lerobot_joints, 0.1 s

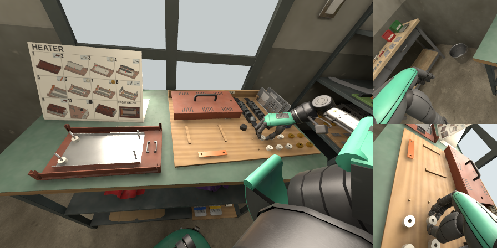R joints 115 131 -108 98 -67 72 108, 235 -586 27, -1 -1 -100, 83 55 -1, 14, tips 15 32 124, 24 61 125, 6 61 125, -10 40 63, -21 40 57. L joints 88 112 -70 137 68 -75 62, 377 424 166, -1 0 -100, -85 -52 1, 96, tips 15 12 123, 21 -106 124, 4 -106 125, -13 -107 122, -28 -104 102. Torso joints 215. Base. Head -35 37. Camera 139 -50 448, 55 -46 -70, -57 -82 9
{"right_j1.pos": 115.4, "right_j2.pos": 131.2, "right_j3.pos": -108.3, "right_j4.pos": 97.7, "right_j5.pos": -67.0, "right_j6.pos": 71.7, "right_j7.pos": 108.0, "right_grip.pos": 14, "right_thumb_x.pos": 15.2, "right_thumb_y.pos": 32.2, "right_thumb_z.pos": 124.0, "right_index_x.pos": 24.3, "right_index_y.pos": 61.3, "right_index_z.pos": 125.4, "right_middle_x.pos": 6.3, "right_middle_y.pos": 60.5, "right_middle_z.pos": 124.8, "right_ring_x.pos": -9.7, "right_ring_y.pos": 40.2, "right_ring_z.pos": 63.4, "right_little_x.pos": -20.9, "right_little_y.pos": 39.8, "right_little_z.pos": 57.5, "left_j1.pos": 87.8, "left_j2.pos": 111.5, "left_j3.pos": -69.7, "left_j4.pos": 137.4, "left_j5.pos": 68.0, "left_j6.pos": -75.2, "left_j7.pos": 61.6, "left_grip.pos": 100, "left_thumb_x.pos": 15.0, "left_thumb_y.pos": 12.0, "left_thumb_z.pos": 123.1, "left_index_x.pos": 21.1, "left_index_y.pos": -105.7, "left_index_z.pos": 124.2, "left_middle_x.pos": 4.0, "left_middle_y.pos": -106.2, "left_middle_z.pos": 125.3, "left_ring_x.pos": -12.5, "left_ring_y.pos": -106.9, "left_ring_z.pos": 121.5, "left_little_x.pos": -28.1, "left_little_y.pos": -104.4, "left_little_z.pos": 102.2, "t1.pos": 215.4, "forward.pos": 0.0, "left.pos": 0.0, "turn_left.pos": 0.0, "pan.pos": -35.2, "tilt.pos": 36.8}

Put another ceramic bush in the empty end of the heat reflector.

{"right_j1.pos": 114.5, "right_j2.pos": 131.3, "right_j3.pos": -106.2, "right_j4.pos": 98.3, "right_j5.pos": -66.5, "right_j6.pos": 72.8, "right_j7.pos": 109.0, "right_grip.pos": 0, "right_thumb_x.pos": 16.2, "right_thumb_y.pos": 43.3, "right_thumb_z.pos": 120.6, "right_index_x.pos": 22.8, "right_index_y.pos": 54.9, "right_index_z.pos": 123.6, "right_middle_x.pos": 6.2, "right_middle_y.pos": 56.7, "right_middle_z.pos": 123.2, "right_ring_x.pos": -9.7, "right_ring_y.pos": 40.2, "right_ring_z.pos": 60.4, "right_little_x.pos": -20.4, "right_little_y.pos": 40.1, "right_little_z.pos": 55.9, "left_j1.pos": 87.8, "left_j2.pos": 111.5, "left_j3.pos": -69.7, "left_j4.pos": 137.4, "left_j5.pos": 68.0, "left_j6.pos": -75.2, "left_j7.pos": 61.5, "left_grip.pos": 100, "left_thumb_x.pos": 15.0, "left_thumb_y.pos": 12.0, "left_thumb_z.pos": 123.1, "left_index_x.pos": 21.1, "left_index_y.pos": -105.7, "left_index_z.pos": 124.2, "left_middle_x.pos": 4.0, "left_middle_y.pos": -106.2, "left_middle_z.pos": 125.3, "left_ring_x.pos": -12.5, "left_ring_y.pos": -106.9, "left_ring_z.pos": 121.5, "left_little_x.pos": -28.1, "left_little_y.pos": -104.4, "left_little_z.pos": 102.2, "t1.pos": 215.4, "forward.pos": 0.1, "left.pos": 0.0, "turn_left.pos": 0.0, "pan.pos": -35.2, "tilt.pos": 36.8}
